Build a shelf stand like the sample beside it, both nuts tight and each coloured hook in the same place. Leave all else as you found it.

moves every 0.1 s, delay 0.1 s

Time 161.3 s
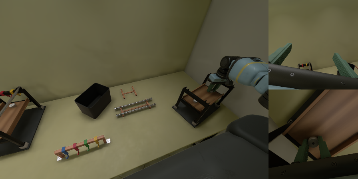C544 R631629377500600500400500505026e616560302 L377505275479507597592536517110e376531151 E480544

R500501500500555500500
R500501500499555500500e499498502
R501501500499555500500
R501501500500555500500
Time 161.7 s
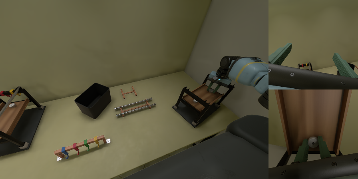C544 R631628377500600500437500578026e616560302 L377505275479507597592536517110e376531151 E480544

R500501500500554500500
R500501500500555500500
R500501500500555500500
R501501500500555500500e499498502
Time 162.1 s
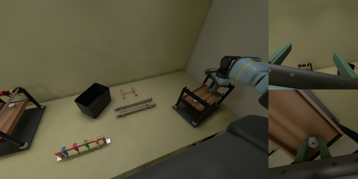C544 R631628377501600500515500599026e616560302 L377505275479507597592536517110e376531151 E480544

R501501500500555500500
R500501500500555500500
R500501500500555500500
R501501500500556500500
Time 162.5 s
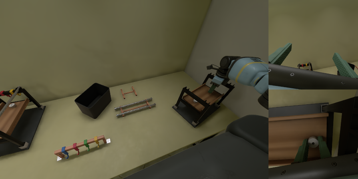C544 R631628377501600500582499557026e616560302 L377505275479507597592536517110e376531151 E480544

R500500500500484500500
hold
hold
hold
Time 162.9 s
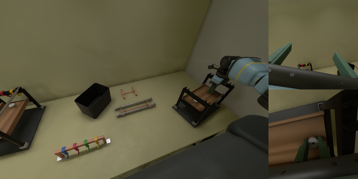C544 R631628377501600500581500559025e616561302 L377505275479507597592536517110e376531151 E480544

hold
R500500500500510500500
R500500500500521500500
R500500501500526500500
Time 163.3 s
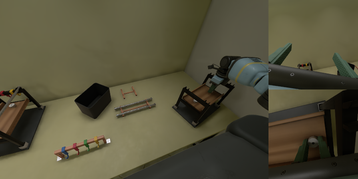C544 R631628377501600500586500552025e616561302 L377505275479507597592536517110e376531151 E480544

R500500501500526500500
R500500501501518500500
hold
hold
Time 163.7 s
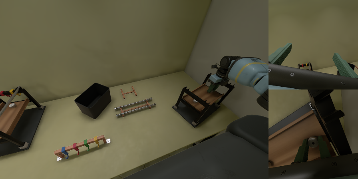C544 R631628377501600500596499526025e616561302 L377505275479507597592536517110e376531151 E480544

R500500500500502500500
hold
R500500500500502500510
hold
hold
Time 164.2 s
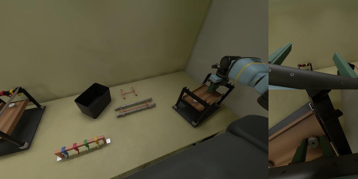C544 R631628377501600500597499525035e616561302 L377505275479507597592536517110e376531151 E480544

hold
hold
R500497500
R500494500
R500487500
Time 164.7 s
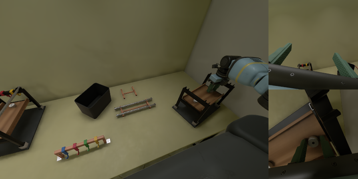C544 R631627377501600500597499524035e616560302 L377505275479507597592536517110e376531151 E480544

R500481500
R499474500e506486497
R497469500500499500500
R490466500500496501500
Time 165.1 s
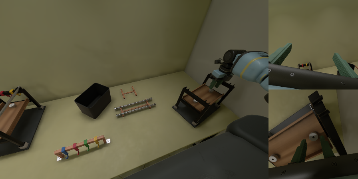C544 R631618377501600500597499525035e618557301 L377505275479507597592536517110e376531151 E480544

R482466499499493501500
R471469499499489502500
R462474499499486503500
R453479499499482504500
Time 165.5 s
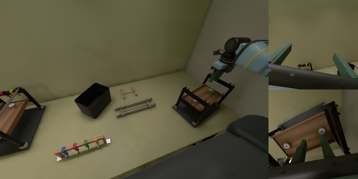C544 R621604377498600499593502537035e620552300 L377505275479507597592536517110e376531151 E480544

R446483499500480505500
R442488499500479505500
R442492499500479505500e488499511
R442495499500478505500e486499512
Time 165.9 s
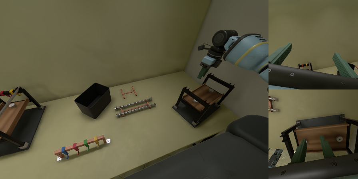C544 R597597377492600498577508563035e618552302 L377505275479507597592536517110e376531151 E480544

R443497499501478506500
R443500499501479506500
R443500499501479506500
R442500499502479506500
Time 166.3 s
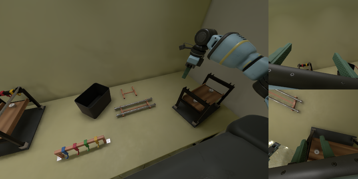C544 R571596376485599495551512585035e611553308 L377505275479507597592536517110e376531151 E480544

R443500499503479506500
R445503499503480505500e475503514
R447507499502481505500e474504512
R451513499502482506500e474508511
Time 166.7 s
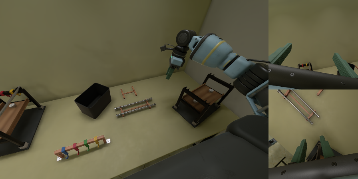C544 R547597376479598493521511597035e600555315 L377505275479507597592536517110e376531151 E480544

R455521499503484505500e476512509
R460529500503486504500e477514506
R464534500503487504500
R466537500503488505500
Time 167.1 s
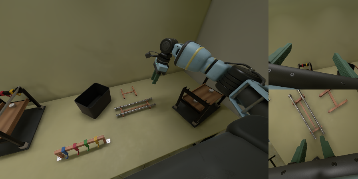C544 R525609376473596491494508600035e586561320 L377505275479507597592536517110e376531151 E480544

R467540499503489504500
R469539500503489504500
R470536500503490504500
R475531500502492503500
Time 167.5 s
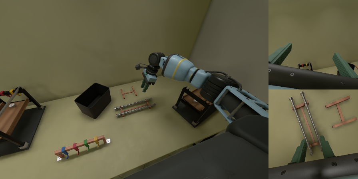C544 R513625376469595490479503598035e578568320 L377505275479507597592536517110e376531151 E480544

R480524500502493502500
R486516500502495502500
R492510500501497501500
R497505500
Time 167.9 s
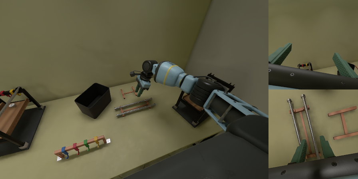C544 R505634376467594489469500595035e568573320 L377505275479507597592536517110e376531151 E480544

hold
R500500500
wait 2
R499504499
R497509498
R495517496500499500500
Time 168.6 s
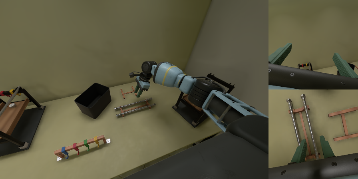C544 R504636376468594489469500595035e566574320 L377505275479507597592536517110e376531151 E480544

R494522494
R494525494
R494524495e492507497
R494522496500499500500
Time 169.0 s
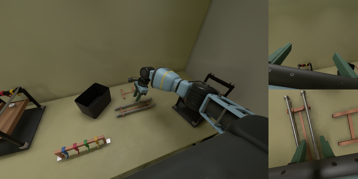C544 R502645374468594489468500595035e564578318 L377505275479507597592536517110e376531151 E480544

R496519498
R496517498
R496515499
R496511499
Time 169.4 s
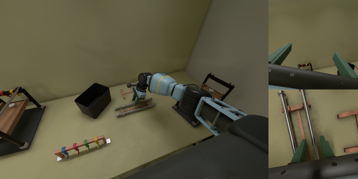C544 R500654372468594489467500594035e557581317 L377505275479507597592536517110e376531151 E480544

R498507500
hold
R500501500
R501500500500500500465
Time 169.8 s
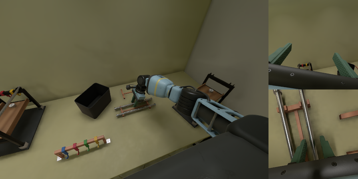C544 R499657372468594489467500594035e556582316 L377505275479507597592536517110e376531151 E480544

hold
R500500500
hold
hold
